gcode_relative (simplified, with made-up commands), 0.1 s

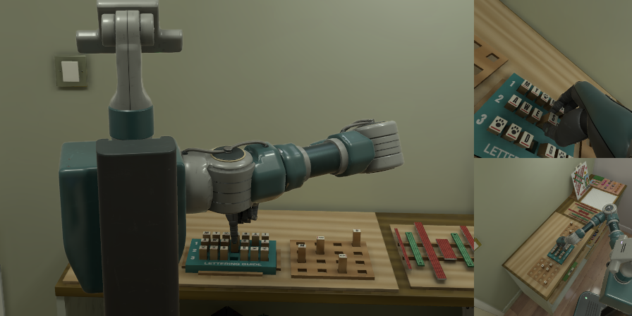R 474 -255 70, 1 0 -100, 97 -23 1, 6, tips 15 32 124, 16 60 125, 7 46 63, -10 43 56, -22 41 51. Base. Camera -1240 45 830, 94 -17 -31, -17 -98 0

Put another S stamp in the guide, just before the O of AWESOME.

G91 G1 X-0.3 Y0.0 Z-4.8 A0.0 B0.0 C0.0 S0.0
